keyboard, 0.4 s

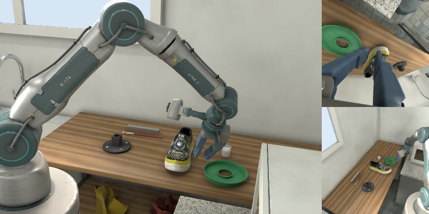R 146 557 1012, -21 90 39, -97 -24 4, 20. Base. Camera 692, 1 36 93, 100 -3 0

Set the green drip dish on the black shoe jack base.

> d26 f42 w35 i24 q10 l8
